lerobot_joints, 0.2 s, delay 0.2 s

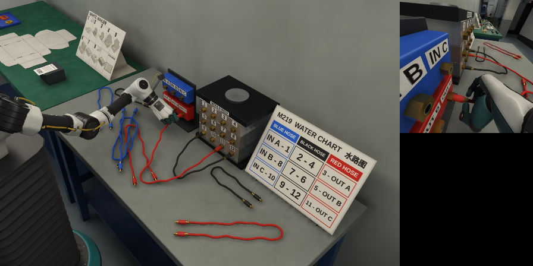R joints 48 6 49 -41 -84 123, 630 -429 923, 46 -22 -86, -44 -90 0, 5, tips 17 33 105, 18 62 107, 6 43 70, -10 42 61, -22 40 56. Torso joints 363. Base. Camera -567 -1206 2010, 68 37 -64, 48 -88 1
{"j1.pos": 47.6, "j2.pos": 6.1, "j3.pos": 48.7, "j4.pos": -41.3, "j5.pos": -84.3, "j6.pos": 123.0, "grip.pos": 5, "thumb_x.pos": 16.9, "thumb_y.pos": 33.1, "thumb_z.pos": 105.2, "index_x.pos": 17.9, "index_y.pos": 62.4, "index_z.pos": 106.9, "middle_x.pos": 6.1, "middle_y.pos": 43.0, "middle_z.pos": 70.0, "ring_x.pos": -10.2, "ring_y.pos": 41.5, "ring_z.pos": 61.5, "little_x.pos": -21.6, "little_y.pos": 40.2, "little_z.pos": 55.8, "t1.pos": 362.8, "forward.pos": 0.0, "left.pos": 0.0, "turn_left.pos": 0.0}

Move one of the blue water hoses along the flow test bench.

{"j1.pos": 40.7, "j2.pos": 8.6, "j3.pos": 66.7, "j4.pos": -34.6, "j5.pos": -86.1, "j6.pos": 106.9, "grip.pos": 15, "thumb_x.pos": 17.2, "thumb_y.pos": 25.6, "thumb_z.pos": 106.5, "index_x.pos": 16.7, "index_y.pos": 67.8, "index_z.pos": 108.2, "middle_x.pos": 6.1, "middle_y.pos": 43.6, "middle_z.pos": 73.1, "ring_x.pos": -10.2, "ring_y.pos": 40.2, "ring_z.pos": 65.8, "little_x.pos": -21.1, "little_y.pos": 38.7, "little_z.pos": 59.3, "t1.pos": 362.8, "forward.pos": 0.0, "left.pos": 0.0, "turn_left.pos": 0.0}
